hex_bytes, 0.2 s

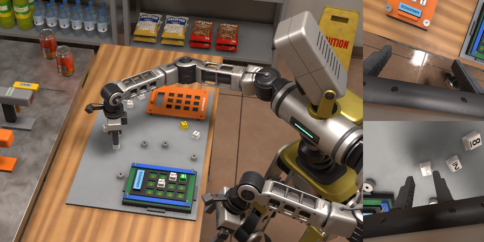R -192 1403 1328, 0 100 0, -12 0 99, 34. L 117 1238 838, -43 90 1, 3 0 100, 110. Base. Camera 1472, 2 70 71, 100 -3 0

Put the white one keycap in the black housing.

80C8278E8800800800B0C800800800800800800000800800800
